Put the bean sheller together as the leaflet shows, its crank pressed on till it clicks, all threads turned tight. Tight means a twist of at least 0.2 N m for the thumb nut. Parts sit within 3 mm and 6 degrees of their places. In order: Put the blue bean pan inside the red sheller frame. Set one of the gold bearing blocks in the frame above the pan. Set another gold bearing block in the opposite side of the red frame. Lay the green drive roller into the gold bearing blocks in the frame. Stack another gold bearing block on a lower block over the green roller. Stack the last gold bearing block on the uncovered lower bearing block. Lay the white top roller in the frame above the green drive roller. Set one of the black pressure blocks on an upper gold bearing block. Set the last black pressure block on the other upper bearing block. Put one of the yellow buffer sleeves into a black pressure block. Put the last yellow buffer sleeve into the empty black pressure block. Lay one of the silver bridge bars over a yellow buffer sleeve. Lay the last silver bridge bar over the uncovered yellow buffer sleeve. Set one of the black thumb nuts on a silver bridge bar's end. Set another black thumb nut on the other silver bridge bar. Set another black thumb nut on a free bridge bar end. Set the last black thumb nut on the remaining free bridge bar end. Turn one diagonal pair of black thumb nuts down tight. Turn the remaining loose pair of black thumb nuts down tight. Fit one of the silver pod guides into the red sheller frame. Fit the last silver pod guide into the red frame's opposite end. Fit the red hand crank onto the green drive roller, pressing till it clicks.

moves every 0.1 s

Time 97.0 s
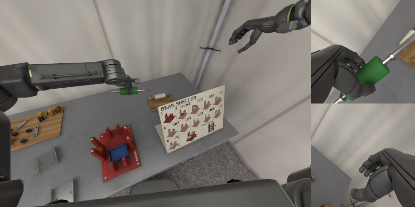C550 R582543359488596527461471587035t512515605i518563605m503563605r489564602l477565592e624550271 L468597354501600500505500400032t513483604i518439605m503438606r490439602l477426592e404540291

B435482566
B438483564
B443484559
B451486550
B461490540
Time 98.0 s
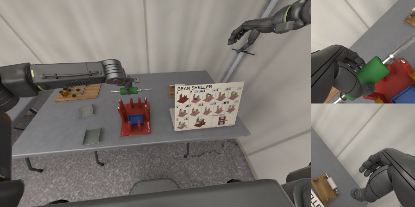C550 R581544360488596526461471587035t512515605i518563605m503563605r489564602l477565592e623550273 L468598355501600500505500400032t513483604i518439605m503438606r490439602l477426592e405540292

hold
hold
R499498496 L500519496t499471490r501505499
L501542498
L501557498
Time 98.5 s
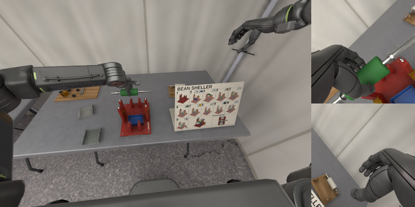C550 R581544360488596527461471587035t512515605i518563605m503563605r489564602l477565592e623550273 L469602355501600500505500400032t512483604i518439605m503438606r490438602l477426592e405543293

L501557498e508529508
L500551497e507525507
L499548497
L500546497
L499545499
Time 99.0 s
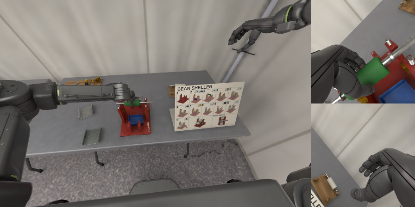C550 R581544360488596527461471587035t512515605i518563605m503563605r489564602l477565592e623550272 L469624354501600500505500400032t512483604i518439605m503438606r490438602l477426592e407554295

L499545499
L499543499e508525502
L499531498t502471490i499516496m501510497e507517502
hold
hold
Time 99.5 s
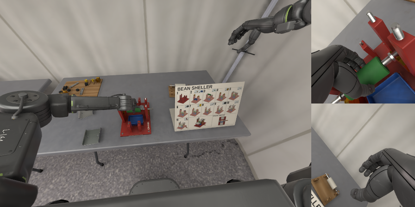C550 R581544360488596527461471587035t512515605i518563605m503563605r489564602l477565592e623550272 L469639354501600500505500400032t512483604i518439605m503438606r490438602l477426592e410562296

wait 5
L500498499
hold
hold
L499498501500498500500
L499498502500496501500
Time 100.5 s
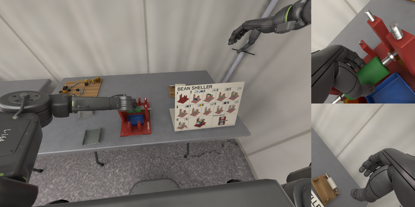C550 R581544360488596527461471587035t512515605i518563605m503563605r489564602l477565592e623550272 L469639355501600500506500400032t512483604i518439605m503438606r490438602l477426592e410563296

hold
L500499500
L500502499
L499506499
L499508499
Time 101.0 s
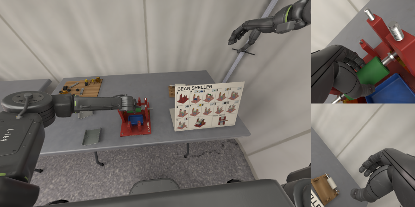C550 R581544360488596527461471587035t512515605i518563605m503563605r489564602l477565592e623550272 L469640355500600500508500400032t512483604i518439605m503438606r490438602l477426592e411563297

L499510499
L500510499
L499510499t503471490
hold
L499503499
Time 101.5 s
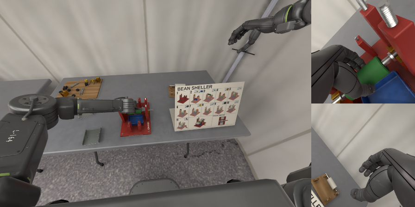C550 R581544360488596527461471587035t512515605i518563605m503563605r489564602l477565592e623550272 L469645355500600500508500400032t513483605i518439605m503438606r490438602l477426592e412566296

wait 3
Lt501485497i500508499m500505499r500503499
Lt499500500i500501500m500501500r500500501
Lt500501500i500499500m500499500r500499500l500499500
Lt500501500i500498500m500498500r500498500l500498499
L499500498t500501500i500498500m500497500r500497499l500497499
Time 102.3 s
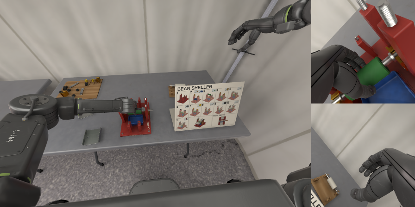C550 R581544360487596527461471587035t512515605i518563605m503563605r489564602l477565592e623550272 L469645355500600500508500400036t513486605i518437606m503437606r490437602l477426592e412566297

Lt500502500i500497500m500497500r500497500l500497499
Lt500507500i500493500m500493500r500493500l500493497
Lt500506500m500495500r500495500
Lt500504500i500496500
Lt500501500l499498499
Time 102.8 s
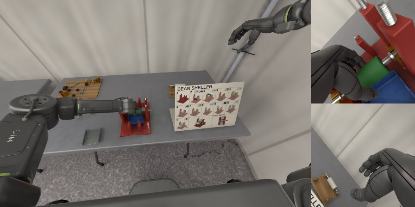C550 R581544360488596527461471587035t512515605i518563605m503563605r489564602l477565592e623550272 L469645355500600500508500400049t512492605i518430606m503430606r490430602l478422590e412567297

L499489499l499499500
L499472499t500499500l499500500e494482500
L499455499l500501500e492473500
L500445499l500503501e489467498
L500441499l500503501e491466498
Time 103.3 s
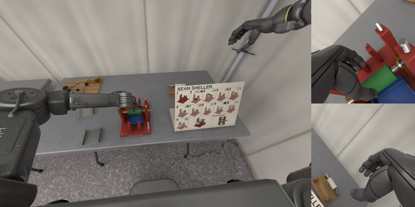C550 R581544360487596527461471587035t512515605i518563605m503563605r489564602l477565592e623550272 L469632355500600500508500400048t512491605i518430606m503430606r490430602l477424591e410560296

L500440499l500504501e491467497
Re499500501 L492443501500498500500t500496500i500505500m500505500r499504500l500506500e489469494
L479449504500495500500l500505500e484473489
L463458507500492500500l500504500e480478485
L447468511500488500500t500496499m500502499l500503500e476484481
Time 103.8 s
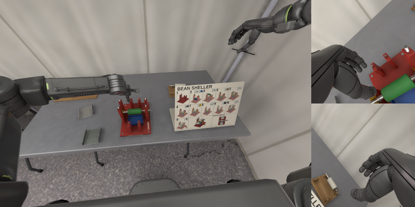C550 R581544360487596527461471587035t512515605i518563605m503563605r489564602l477565592e623550272 L462611357500600500514500401040t512488605i518435606m503435606r489434602l477431592e404548293

L437476513500485500500t500499500m500500499e476489480
L432481514500484500500e477493480
L431482514500483500500e479493480
L431483514500483500500
L430483514500483500500
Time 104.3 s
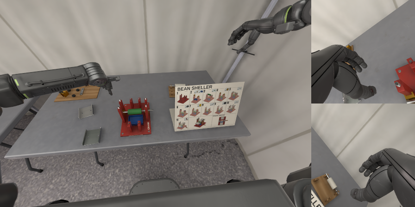C550 R581544360488596527461471587035t512515605i518563605m503563605r489564602l477565592e624550272 L439605363501600500533500406039t512487605i518435606m503435605r489434602l477433592e395545285

L430483514500483501500
L429486511500483501500
L429491508500482501500e491498489
L428498502500482500500
L429505495501481500500
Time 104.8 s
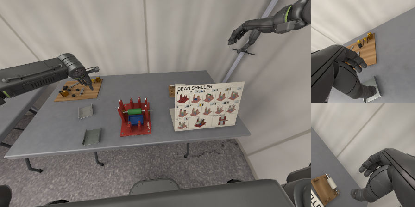C550 R581544360488596527461471587035t512515605i518563605m503563605r489564602l477565592e623550272 L408600367501600500556500417039t512487605i518435606m503435605r489434602l477433592e390544279

L431514488501481501500
L435522481500481501500
L439528475500482501500e487512483
L443533471500483501500e487511481
L445536469500483501500
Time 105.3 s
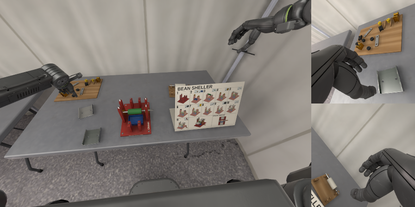C550 R581544360488596527461471587035t512515605i518563605m503563605r489564602l477565592e624550272 L383610360500600500575500434039t512487605i518435606m503435605r489434602l477433592e384548272

L446537468500483500500
L446537468500483500500
L447537468500483500500
L447538468500483501500
L447538467500483501500
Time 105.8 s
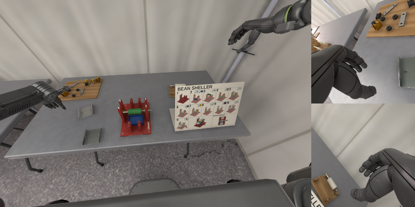C550 R581544360488596527461471587035t512515605i518563605m503563605r489564602l477565592e624550272 L362625348500600500588500453039t512487605i518435606m503435605r489434602l477433592e381554265

L447537468500484501500e499512497
L447537467500484500500
L456530473500486500500
L472519482
L487508491
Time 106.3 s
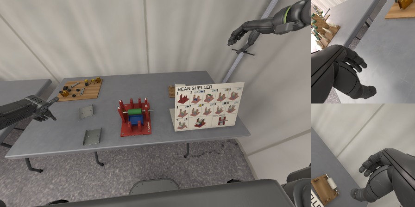C550 R581544360488596527461471587035t512515605i518563605m503563605r489564602l477565592e624550272 L344638338500600500596500471039t512487605i518435606m503435605r489434602l477433592e381559264

hold
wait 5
L501499500
hold
hold
hold
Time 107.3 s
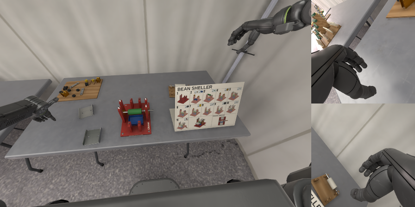C550 R581544360488596527461471587035t512515605i518563605m503563605r489564602l477565592e624550272 L344638338500600500596500471039t512487605i518435606m503435605r489434602l477433592e380560264

B501500500
B505501500
B512504500
B521506500
B529509500
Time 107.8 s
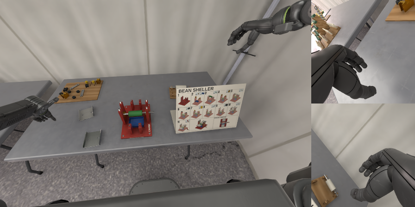C549 R581544360487596527461470587035t512515605i518563605m503563605r489564602l477565592e624551272 L344638339500600500596500471039t512487605i518435606m503435605r489434602l477433592e381560264

B537511500
B544514500
L500500499 B550515501
B555516501
B558517500
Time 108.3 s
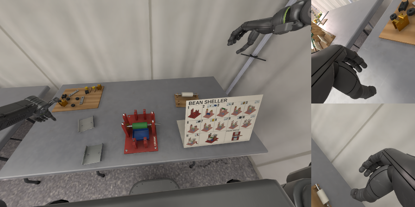C550 R581544360488596527461471587035t512515605i518563605m503563605r489564602l477565592e625550270 L344638338500600500596500471039t512487605i518435606m503435605r489434602l477433592e382560262

B560518500
B560518500
B559517501
B557517500
B553516500
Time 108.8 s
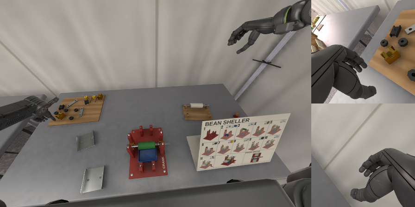C550 R581544360488596526460471587035t512515605i518563605m503563605r489564602l477565592e624550272 L344639337500600500596500471039t512487605i518435606m503435605r489434602l477433592e381560264

B548515500
B542512501
B535510500
B528508500
B519506500
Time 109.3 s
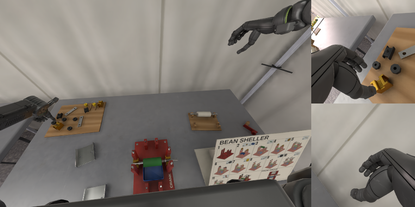C550 R582544359488596526460471587035t512515605i518563605m503563605r489564602l477565592e625550270 L344638337500600500596500471039t512487605i518435606m503435605r489434602l477433592e381559262

B510503500
hold
hold
hold
hold
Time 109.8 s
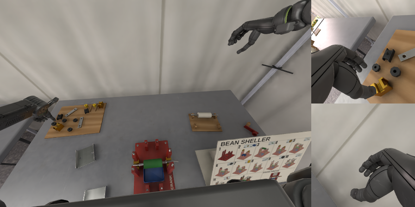C550 R582544360488596527461470587035t512515605i518563605m503563605r489564602l477565592e624550273 L344638338500600500596500471039t512487605i518435606m503435605r489434602l477433592e380560264

hold
hold
hold
hold
L500516497500501500500
